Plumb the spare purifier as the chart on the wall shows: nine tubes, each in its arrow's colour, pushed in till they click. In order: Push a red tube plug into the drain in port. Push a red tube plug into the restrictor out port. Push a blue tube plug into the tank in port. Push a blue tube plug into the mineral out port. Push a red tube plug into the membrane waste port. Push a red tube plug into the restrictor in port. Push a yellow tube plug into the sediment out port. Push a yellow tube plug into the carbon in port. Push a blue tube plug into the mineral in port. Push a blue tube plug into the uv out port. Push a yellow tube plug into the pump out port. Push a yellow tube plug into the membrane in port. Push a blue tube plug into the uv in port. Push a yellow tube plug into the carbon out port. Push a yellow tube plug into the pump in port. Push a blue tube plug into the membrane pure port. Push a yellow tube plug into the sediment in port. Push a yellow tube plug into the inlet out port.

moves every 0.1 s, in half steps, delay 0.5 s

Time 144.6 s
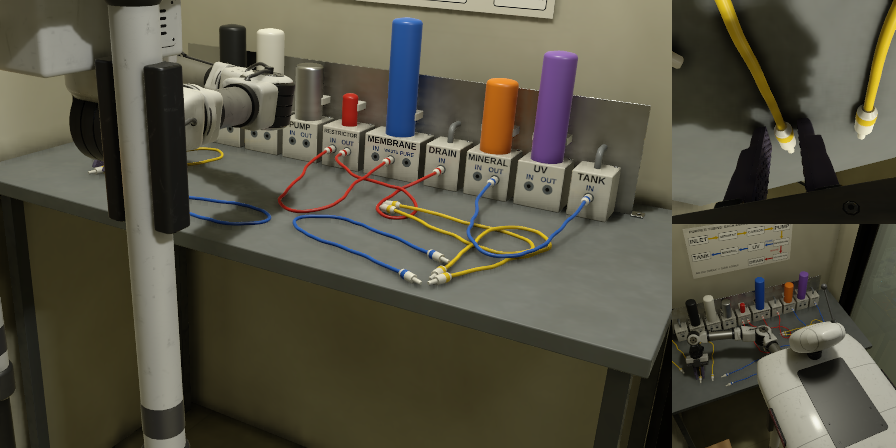C522 R390621619466587463574500433016e473575575

R508440505500510500500
R519426508499522498500
R535426516500540500500e546462479
R548440522500558500500e570468465
R560466527500570500500e577480454
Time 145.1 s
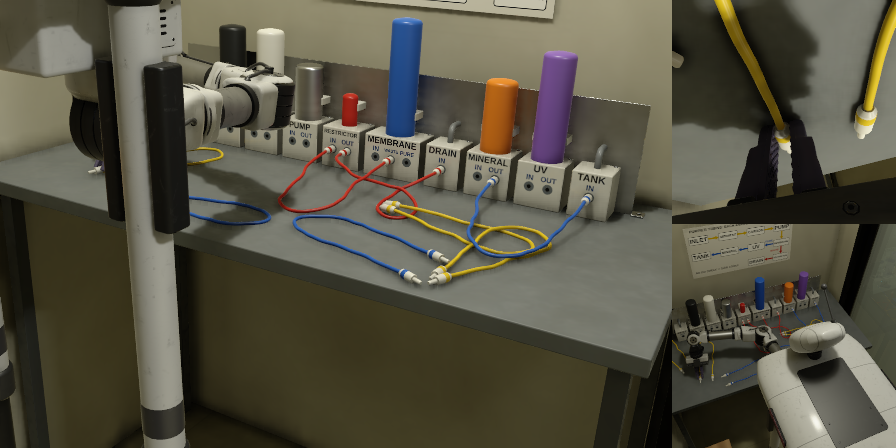C522 R390619619466586463574501433012e473573575

R561486529500574500500e575490450
R561498529500574500500e572496445
R561500529501574502500e567492444
R562500530501574502500e557486447
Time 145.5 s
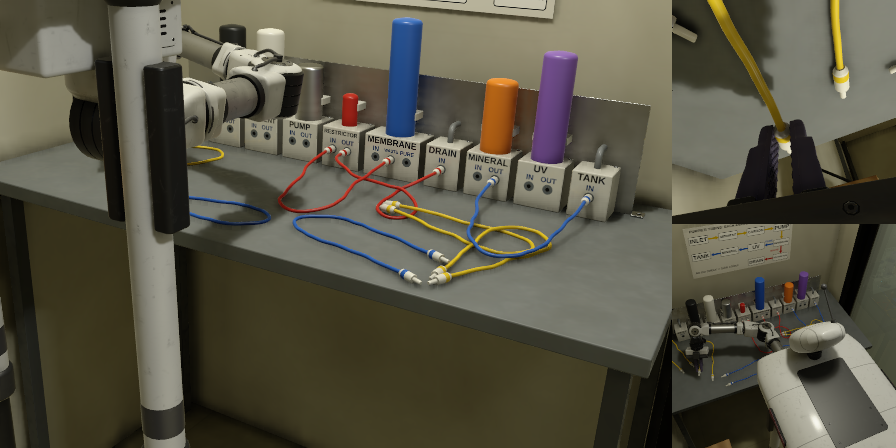C522 R396605621459587471558500419012e482567571

R562500530500576500500e549478450
R561500529500576500500e543472451
R563500528500576500500e534464456
R564498529500574500500e525462464
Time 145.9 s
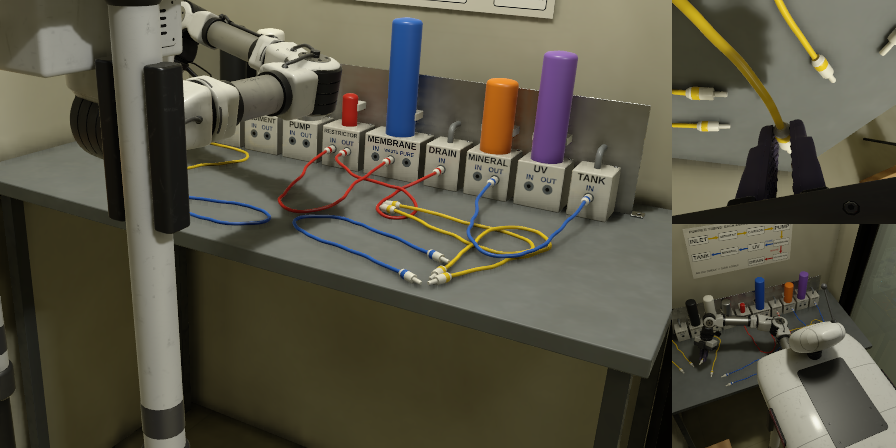C522 R407602626451587492515500401012e493565562

R562498530500574500500e516456472
R561500529500576500500e508454479
R563500528500576500500e502454485
R561498529500576500500e496456493
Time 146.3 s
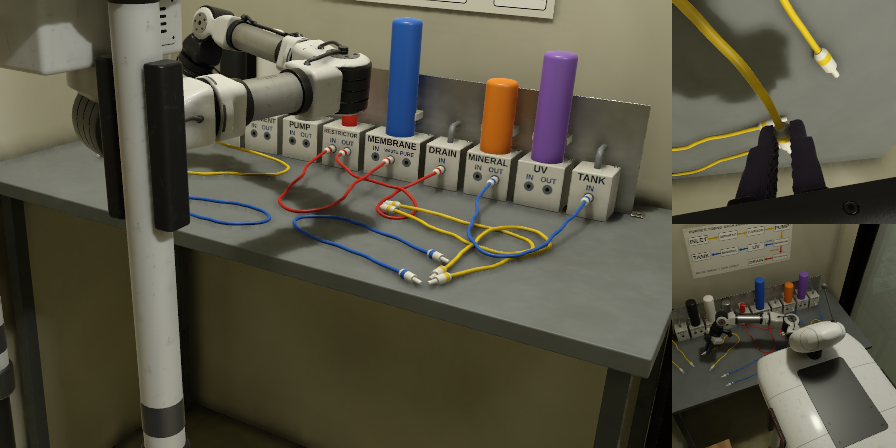C522 R421602633455586523456500410012e506559549

R562500530500576500500e487460505
R562500530500576500500e479464515
R564502529500576500500e476470519
R564508529500576500500e473480525
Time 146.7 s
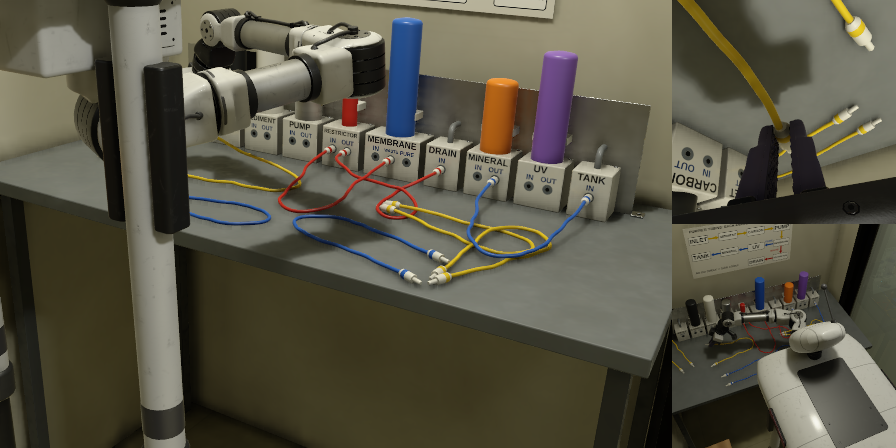C522 R435602639473586542416500446012e508550544

R562516533500572500500e469494535
R554534533500560500500e472508535
R545550529500546500500
R528548520500528500500
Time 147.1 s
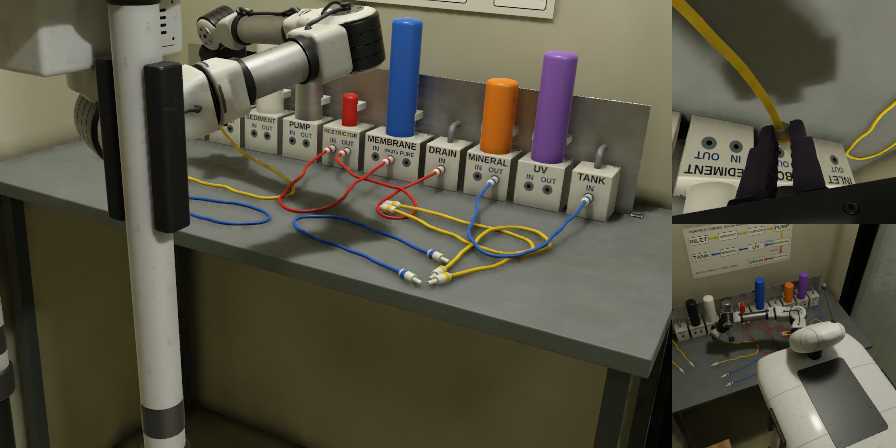C522 R448602645499586550400500498012e504543546

R513534513
R503518505
hold
R500500500500500500500
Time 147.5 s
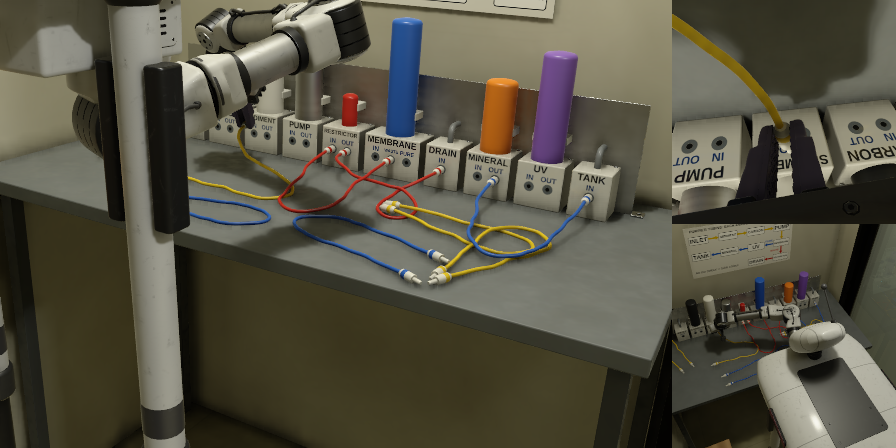C522 R460607652521587545410500543012e499544554

hold
hold
R501500502
R503500505
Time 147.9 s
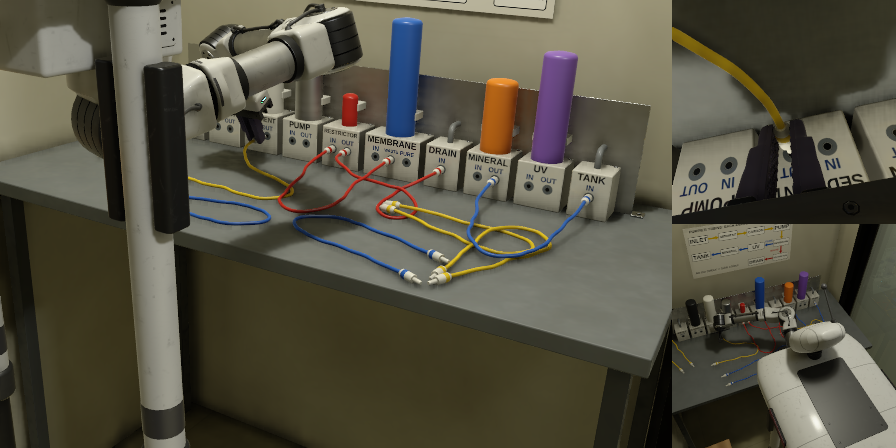C522 R463613654525587543414500551012e498547555

R502500508
R504500511
R508500514
R512500516
R514500524e492500507
R517500529
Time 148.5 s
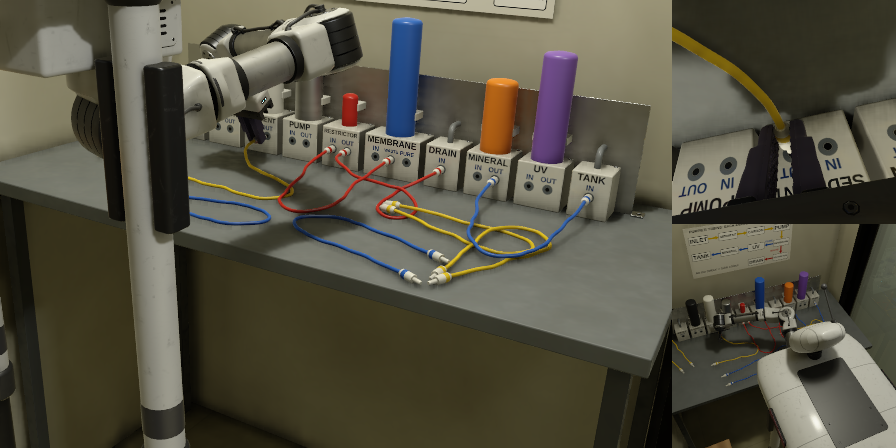C522 R463613655525587543414500551012e498547556

R518500531
R518500531
R516500527
R514500524
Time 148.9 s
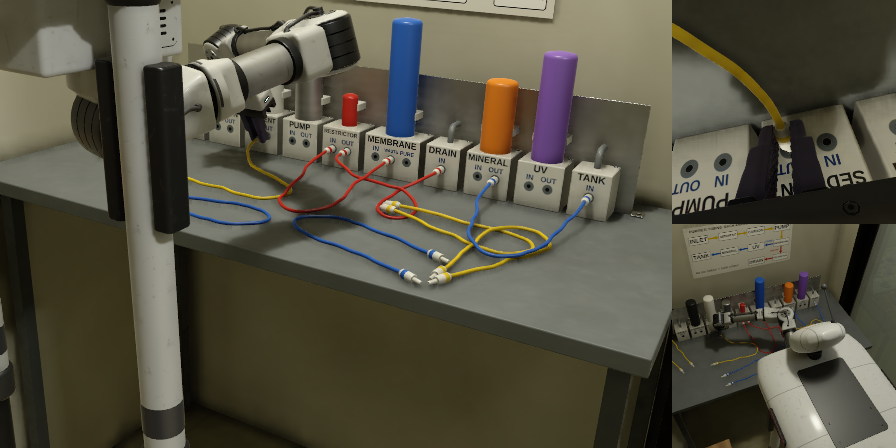C522 R465613658525587543414500551012e497548557

R507500512
R500500500
R498500497
hold
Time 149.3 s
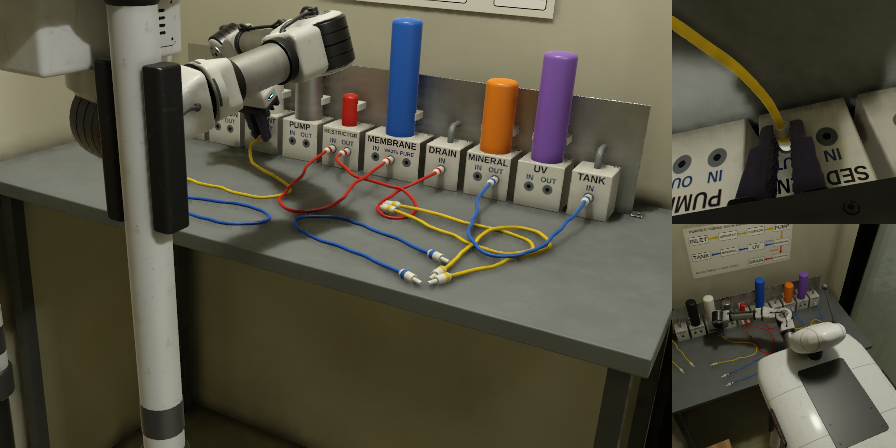C522 R466613659524588540414501551012e495549558

hold
R499500498500502500513
hold
hold
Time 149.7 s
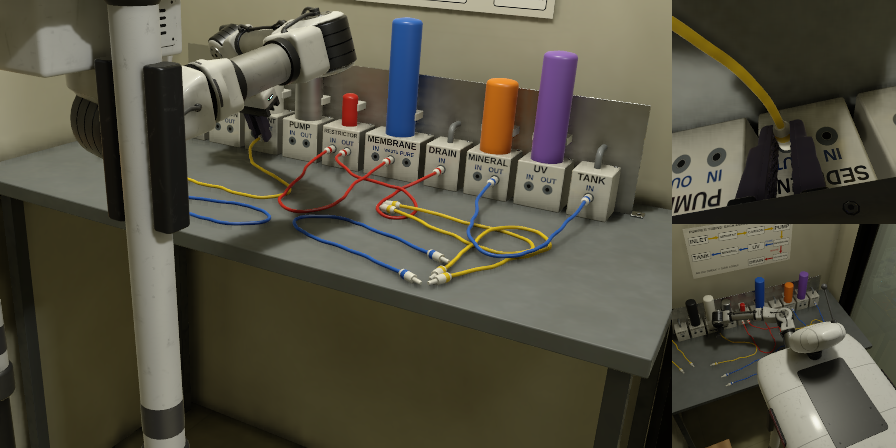C522 R466613660525587543414500551012e497549557

hold
hold
hold
R499498498500498500500
R493486492500494500500
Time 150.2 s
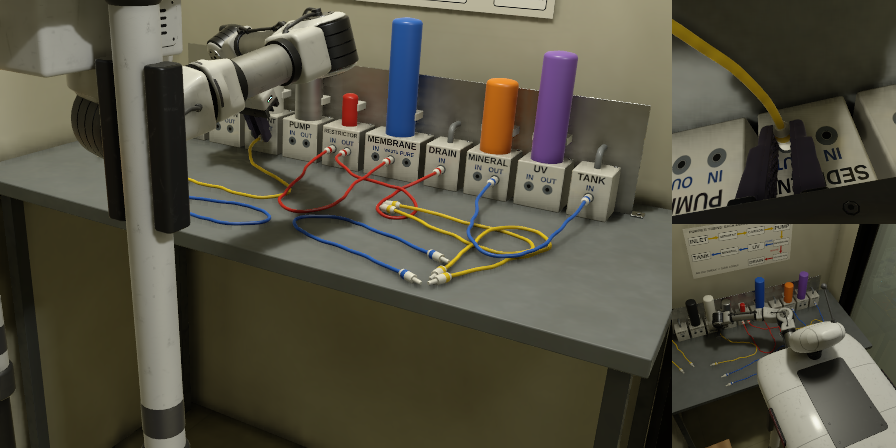C522 R466613660525587543414500551012e496549557

R484476481500488500500e510480485
R470472465500472500500e520474472
R455476452500456500505e530478461
R446484444500444500500e538490454
R438494439500436500500e540502453
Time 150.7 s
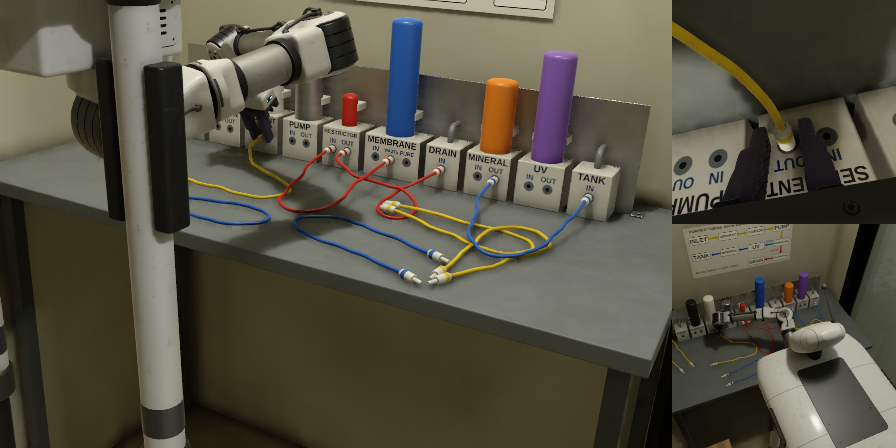C522 R465613659525587543414500551025e497548557

R434500437498432501500e538510454
R434500437498430501500e532514460
R434502437500430500500e528518465
R434500437500430500500e525524471
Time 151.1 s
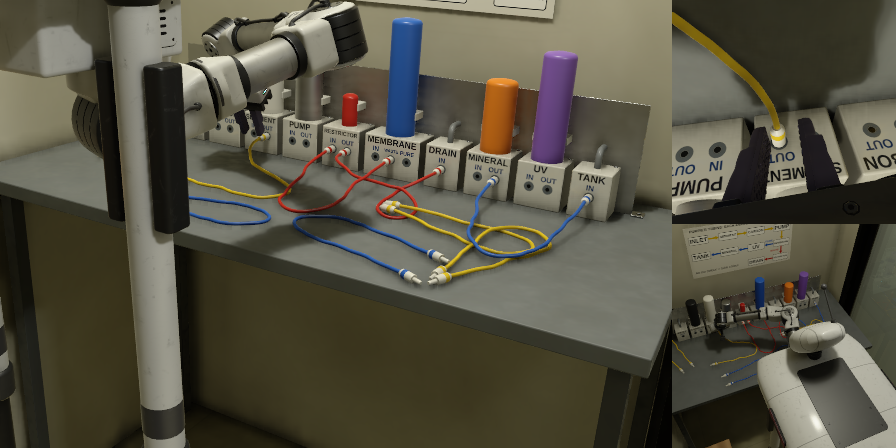C522 R458607651515586548404500529025e503544549

R435500439498432501500e520528479
R438500439498432501500e513528487
R441504444498436501500e510530494
R448504452500446500500
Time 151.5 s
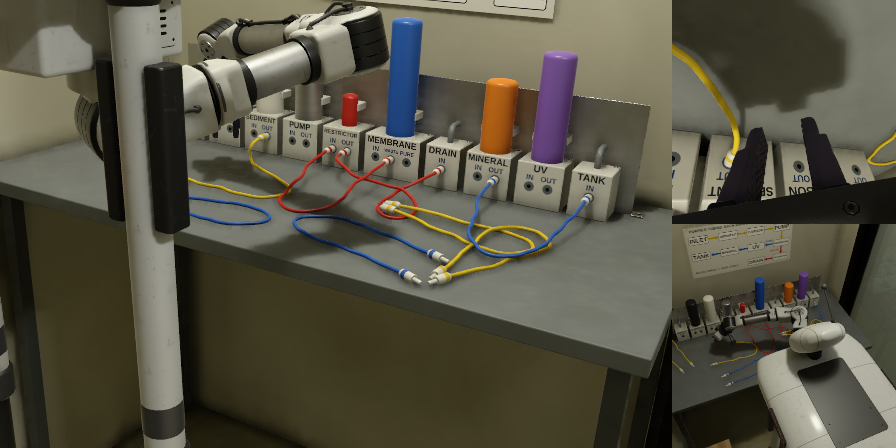C522 R445607638491587549402500481030e510546541

R462508467500462500500
R477510481500478500500
R489508493
hold
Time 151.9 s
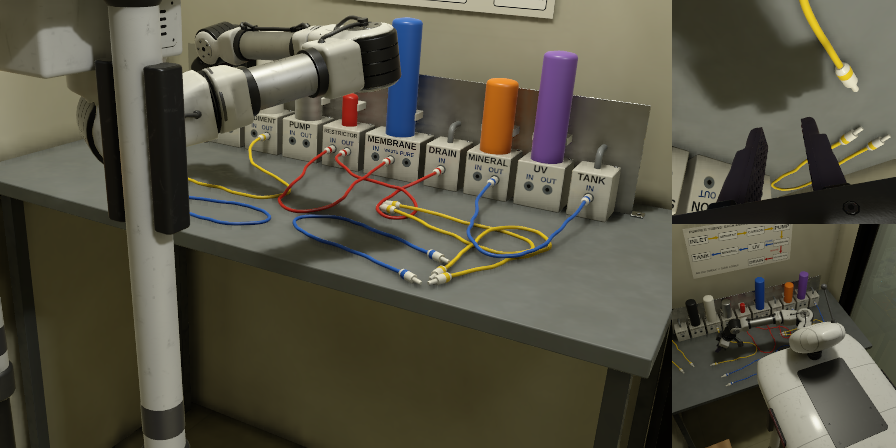C522 R431607625469587539423500437030e513552537

R500500500500500500500
hold
R500504500500498500496
R492520502500492500500
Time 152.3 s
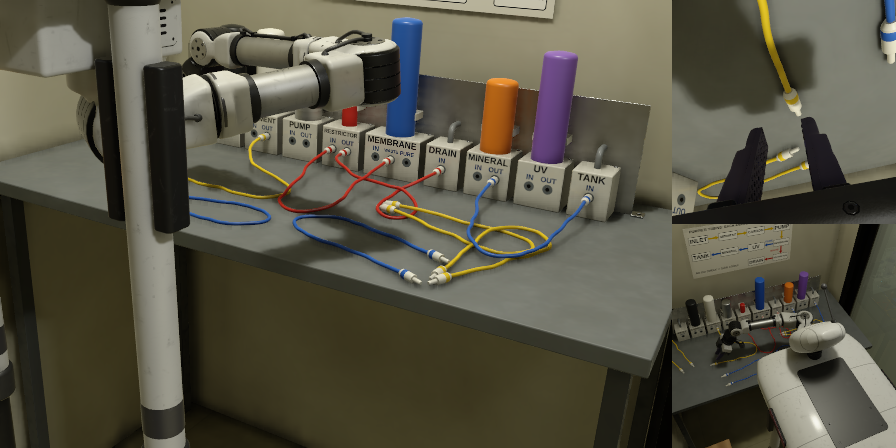C522 R424609619460587530440500420030e513556538

R485538502500486500500
R481548504500486500500e489528521
R484546508500492500500e491522517
R487536505e490514515
R493526504
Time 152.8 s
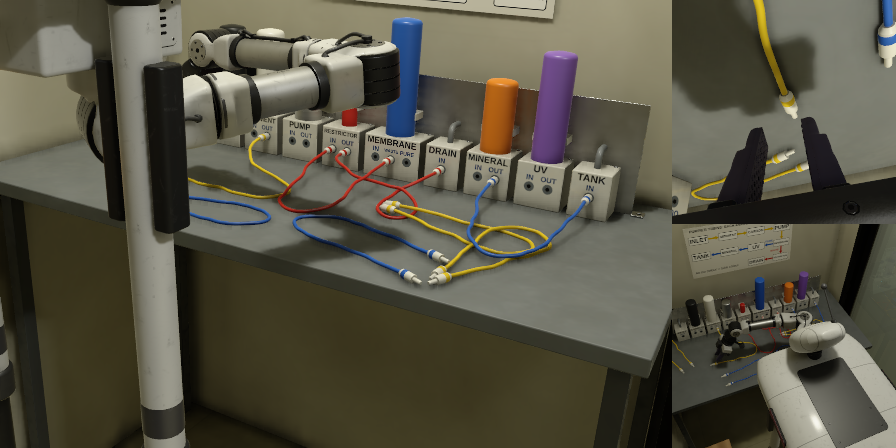C522 R424610619460587530441500419030e513557539

R498514501
hold
hold
R500502500500500500474
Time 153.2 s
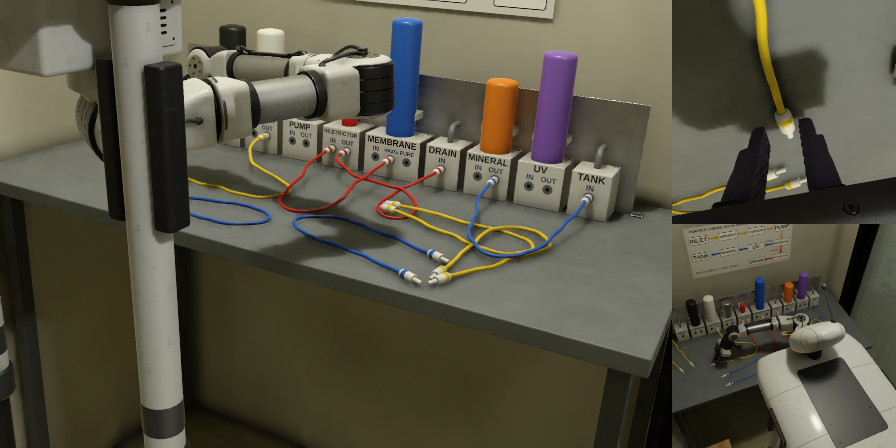C522 R420619620457587526448500415026e511562543

hold
hold
hold
hold
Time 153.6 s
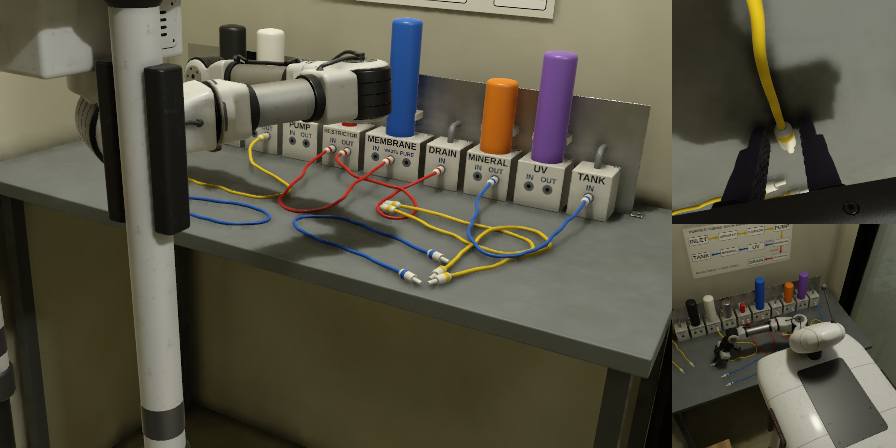C522 R420621620457587527448500415026e510563543

hold
hold
hold
R501486502
R500466504
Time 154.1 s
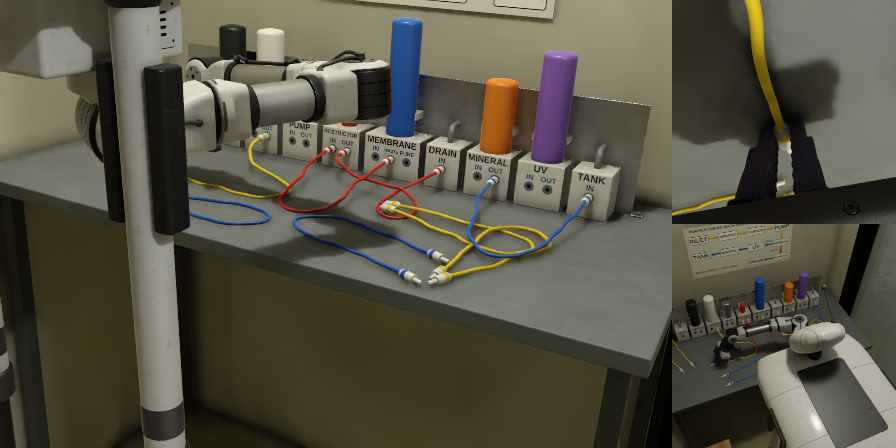C522 R420621620457586526448500415012e510563543

R502440511500508500500
R506426522500520500500e491450505
R511438542500540500500e486442511
R516458562500558500500e476444522
R519480575500568500500e467452531
R522492580500574500500e458454539
R522500580500576500500e451462546
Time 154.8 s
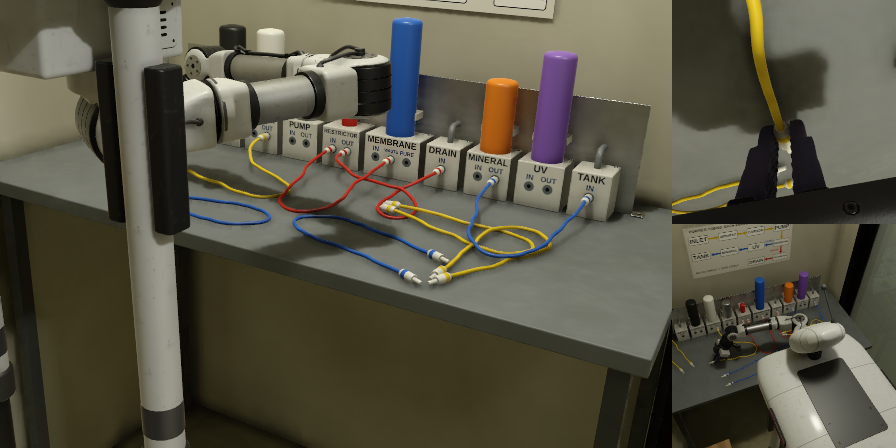C522 R420613622458587528444500417012e510557543

R522500580502576499500e444468550
R521500583502576499500e434480558
R523500582502576499500e427488560
R523504582500574500500e420498562
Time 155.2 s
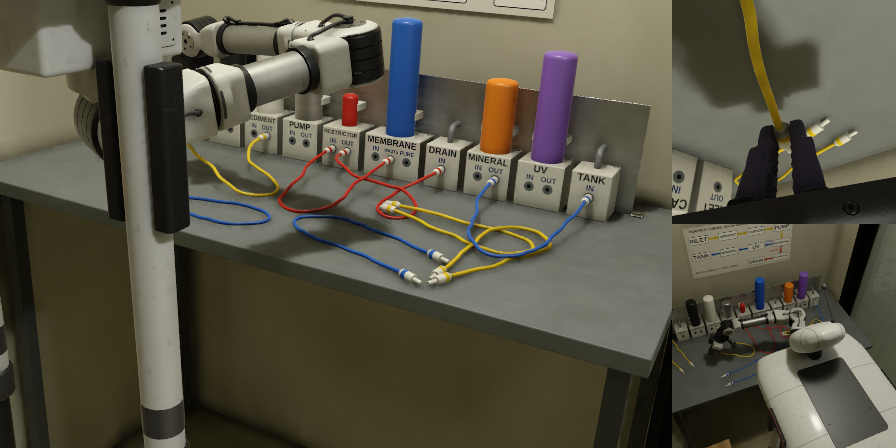C522 R424605635473587542415500447012e503547549

R521508578500572500500e415506560
R520522569502560499500
R519536556501546497500
R514540536499526498500
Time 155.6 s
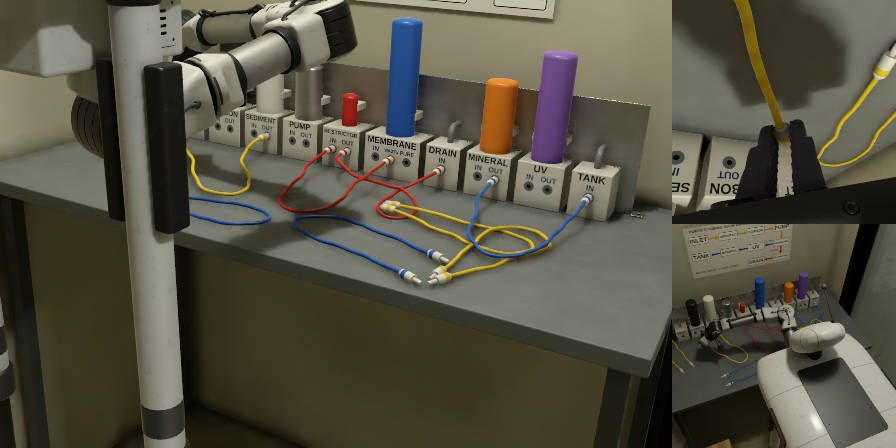C522 R428605652499587550400500498012e490542561

R509534518500510500500
R504518507
R503508501
hold
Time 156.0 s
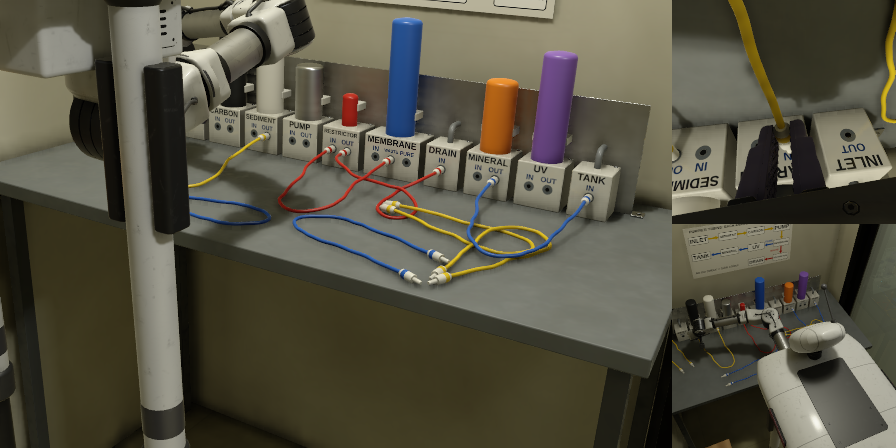C522 R433607667522587545410500544012e475546572

hold
R499500503
R501500506500502500500
R503500510
